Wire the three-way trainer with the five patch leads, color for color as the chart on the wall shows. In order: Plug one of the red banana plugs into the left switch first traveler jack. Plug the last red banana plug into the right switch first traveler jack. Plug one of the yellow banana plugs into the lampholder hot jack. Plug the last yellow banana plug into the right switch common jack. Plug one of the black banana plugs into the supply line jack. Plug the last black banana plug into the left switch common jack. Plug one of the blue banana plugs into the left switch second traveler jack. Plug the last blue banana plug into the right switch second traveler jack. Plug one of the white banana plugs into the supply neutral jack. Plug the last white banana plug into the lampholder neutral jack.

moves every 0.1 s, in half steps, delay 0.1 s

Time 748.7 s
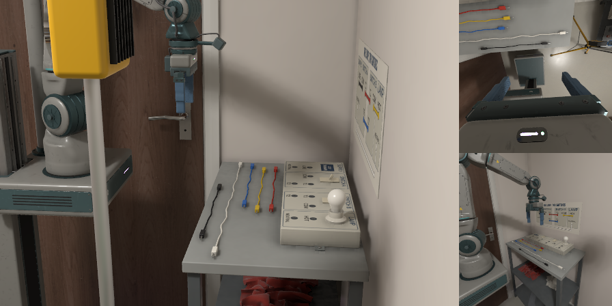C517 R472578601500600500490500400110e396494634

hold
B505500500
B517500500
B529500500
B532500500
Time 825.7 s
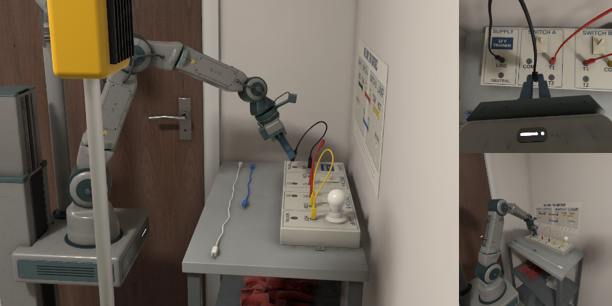C517 R547629663554584500500500400011e436551640

R565526522499516466500
R549528518499512473500
R532526511498508483500
R514518502498504491500
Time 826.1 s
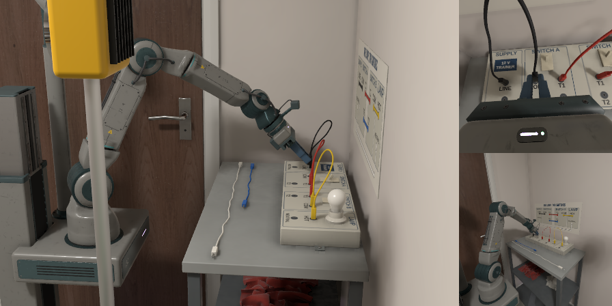C517 R559634667570571494490501400011e441554650

R504510499
hold
hold
hold
hold
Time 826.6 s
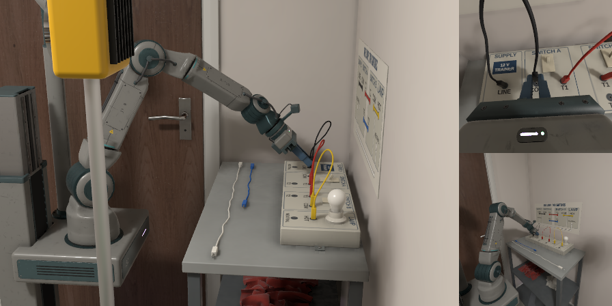C517 R560636667572569492489501401011e443555653

hold
R498504499498500491500
R496508501498500485500
R493510504
R498508501499500496500
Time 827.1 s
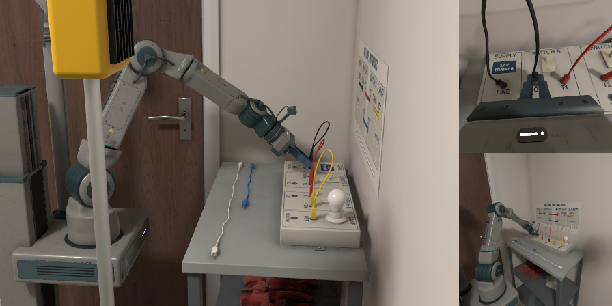C517 R560637668576565492489500401011e440556659

R501510496
R500514500
R499514502
R498512499
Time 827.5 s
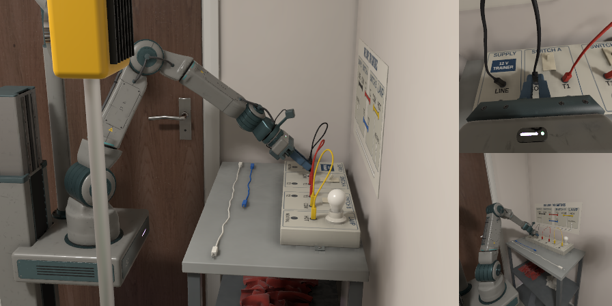C517 R560639667576564492489500401011e440557661

R498508499
hold
hold
R498516499
R498528499
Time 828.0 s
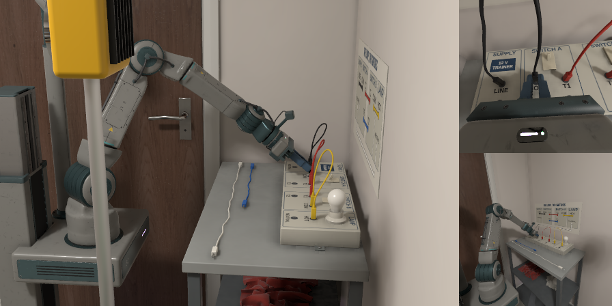C517 R560640667577564492489501401011e441557664

R500534500
R498534499
hold
R498524499
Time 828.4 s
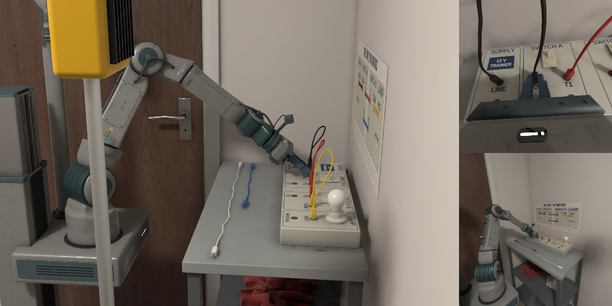C517 R560643667577563492489501401011e441559668

R498512499
R498500499
R498498499
hold
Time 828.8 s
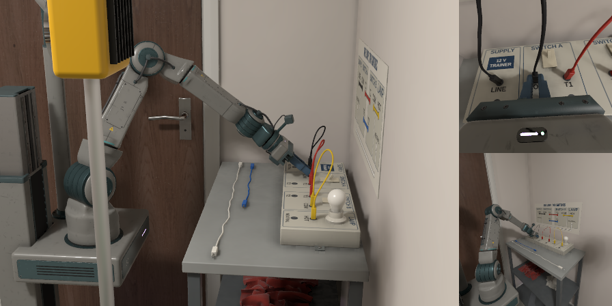C517 R560643667577564492489500401011e441559666

R498498499500500500500
hold
hold
hold
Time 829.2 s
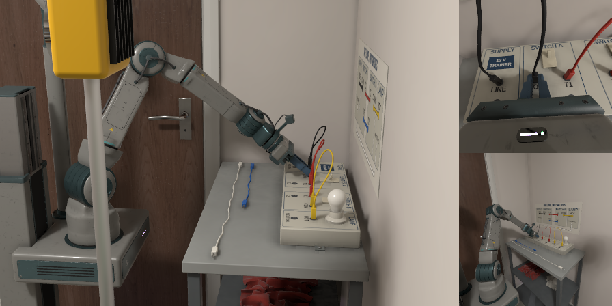C517 R560643667577564492489501401011e441559666

R498498499500500500513
hold
hold
hold
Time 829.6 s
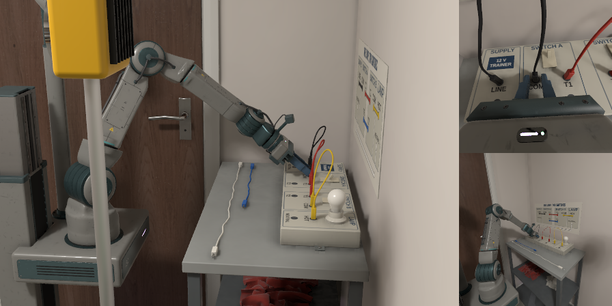C517 R560642667577564492489501401024e441558666

R494494500499502502500
R483484502500506506500
R470470504503512513500
R458460511503520519500
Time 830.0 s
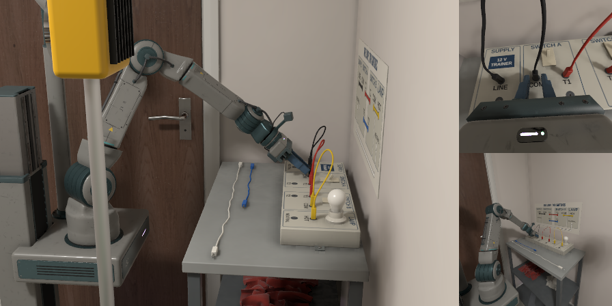C517 R557640668575566490486500401024e440557663

R453462520506524524500
R456470532507526527500
R462482533509528529500
R465486536509528529500
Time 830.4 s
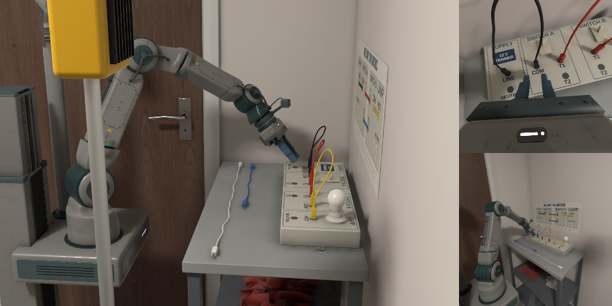C517 R549633672560578482470501405024e437554656

R467488537511528528500
R469490537512528526500
R471492538514528526500
R473494538514528525500
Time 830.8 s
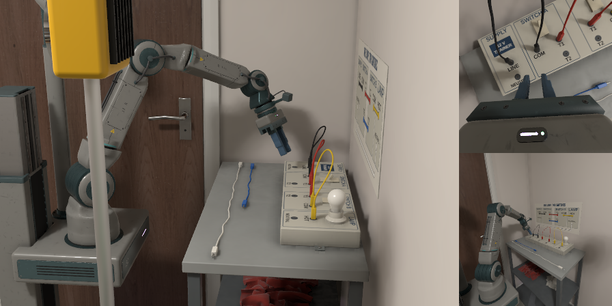C517 R541631681537590479450500413024e442557659

R474494536516528525500
R474494536518528524500
R475496539518528524500
R475498539519528522500
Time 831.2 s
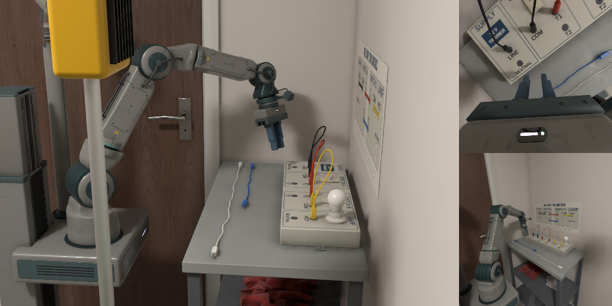C517 R536630687520597484436500423024e446559660

R475498539521528520500
R475500537522528518500
R476500535522528518500
R478504535524526519500
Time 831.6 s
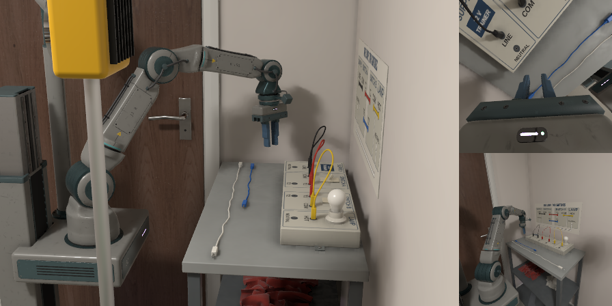C517 R531629696502600497421500439024e450562661

R478504534524528517500
R479508532525528515500
R479510532527528514500
R479512530528528512500
